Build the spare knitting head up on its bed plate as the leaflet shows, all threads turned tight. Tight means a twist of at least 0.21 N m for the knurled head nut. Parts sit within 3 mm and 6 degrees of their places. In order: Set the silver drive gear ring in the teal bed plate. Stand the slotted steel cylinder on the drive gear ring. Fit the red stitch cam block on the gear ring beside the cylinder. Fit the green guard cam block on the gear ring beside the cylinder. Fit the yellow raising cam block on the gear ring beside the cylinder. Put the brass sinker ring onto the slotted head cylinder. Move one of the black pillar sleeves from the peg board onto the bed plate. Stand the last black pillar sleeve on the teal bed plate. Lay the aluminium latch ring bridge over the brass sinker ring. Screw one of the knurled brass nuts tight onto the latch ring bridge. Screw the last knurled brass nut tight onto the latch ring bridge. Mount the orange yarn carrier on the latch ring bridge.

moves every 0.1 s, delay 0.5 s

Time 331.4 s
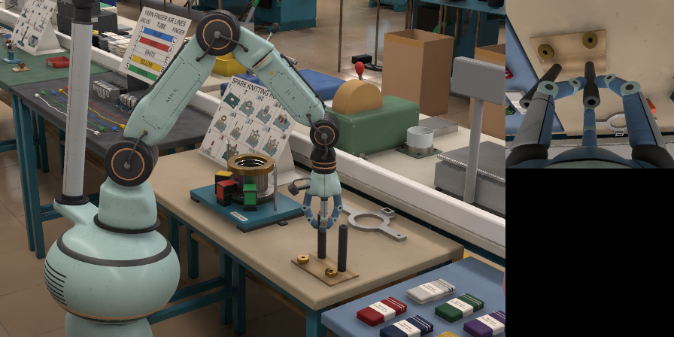C521 R547713696500600500502500600014t500486645i514508645m487507645e483591703

R462477532
R459480537
R459482540501501501500
R460482542
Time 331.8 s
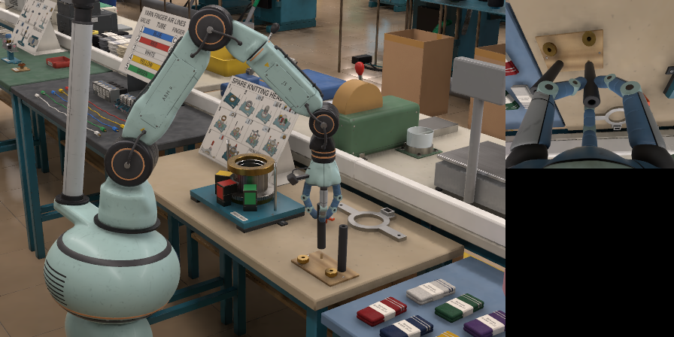C521 R544703698500600500502500600014t500486645i514508645m487507645e474586704

R462482543
R463483546
R465483547501501501500t500525484i467479472m532484475
R468483549
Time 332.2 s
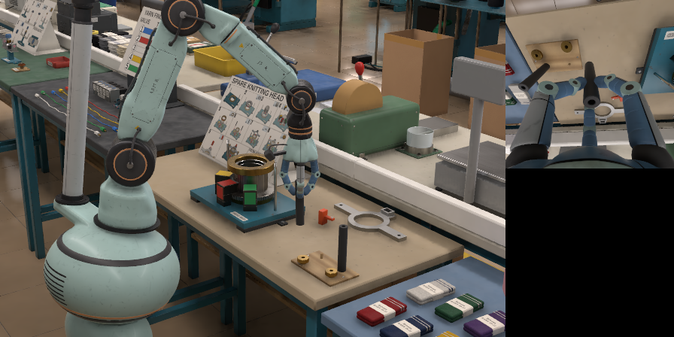C521 R528693712501600499503501600014t500486645i514508645m487507645e456578707

R470484550501501501500
R472485552
R475485554
R478486555501501501500
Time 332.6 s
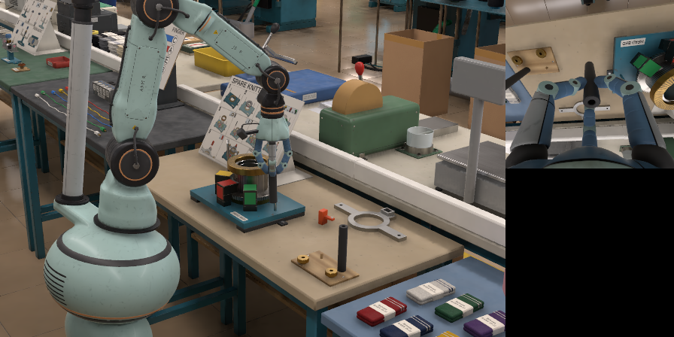C521 R510684734501600500504500600014t500486645i514508645m487507645e442575706

R480487556
R481488557
R484489557501501501500
R487489559
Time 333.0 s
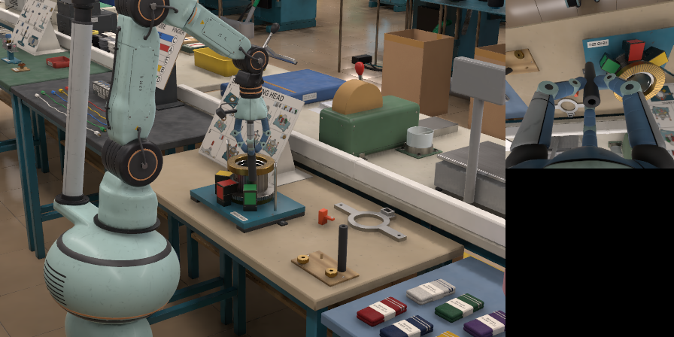C521 R498677756501600499505501600014t500486645i515508645m488507644e440575705

R489490559
R492492559501501501500
R494494555
R496497542i466481471m531484476
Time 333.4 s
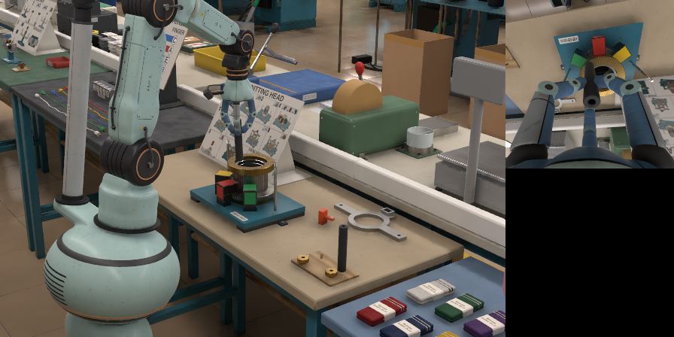C521 R490672777501600499506501600014t500486645i515507645m488507644e445577713

R498501527
R500501513
hold
R500500500
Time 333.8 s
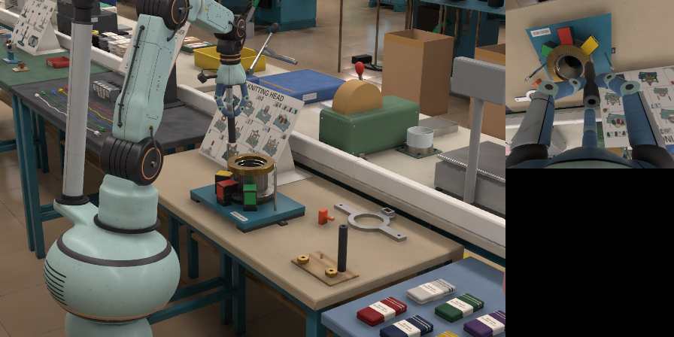C521 R486668802500600499508501600014t500486645i515507645m488507644e451582729

hold
hold
hold
R498504498501500502500
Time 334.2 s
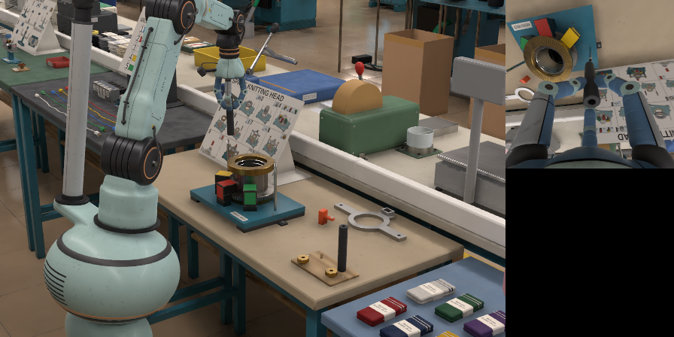C521 R485668812500600500508500600014t500486645i514508645m488507645e452585735

R496508496502500503500
R497509496
R499508498501500501500
R499507500
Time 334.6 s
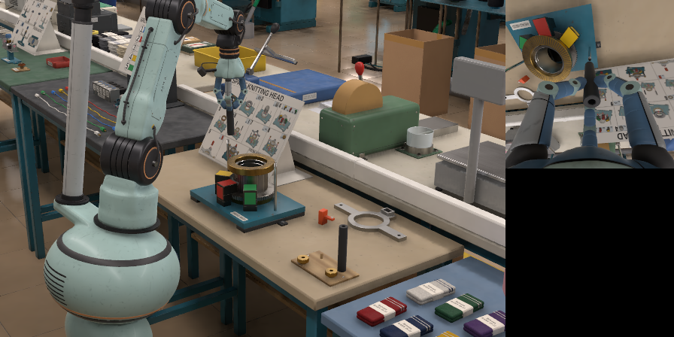C521 R485668812500600500508500600014t500486645i514508645m488507645e452585734

R500507500
R500504500
hold
hold
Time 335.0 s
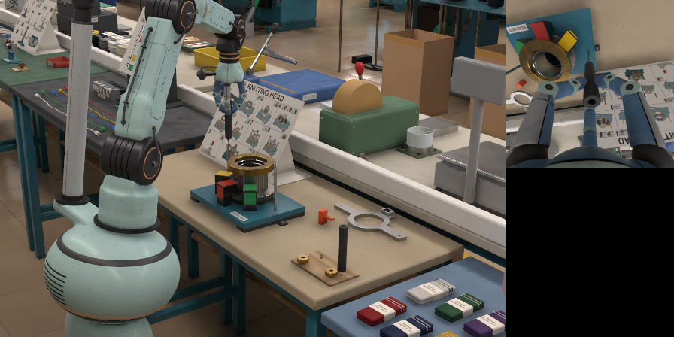C521 R484672811497600502508498600014t500486645i514508645m488507645e452584733

R500511500
R500522500
R500530500
R500534501
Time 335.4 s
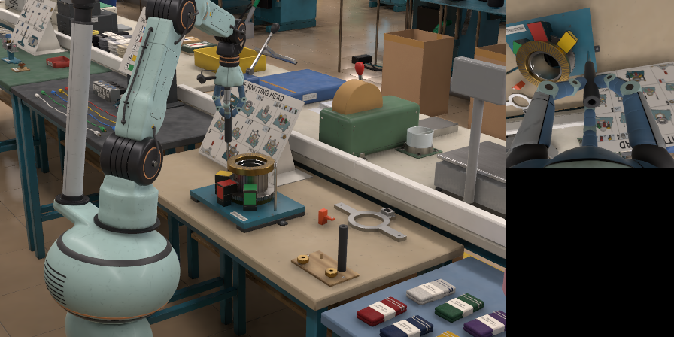C521 R484674811496600502508498600014t500486645i514508645m488507645e453585734

R500536501
R500536500
R500535500t501525484i465480470m531485476
R501534500
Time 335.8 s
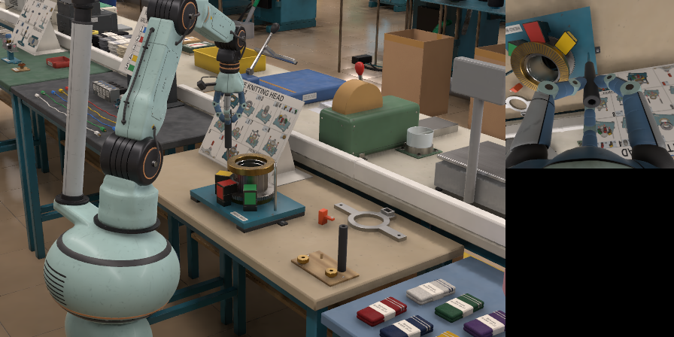C521 R484682811496600502508498600014t500486645i514508645m488507645e454586736

R501527500
R501520501
R501515501
R501512500
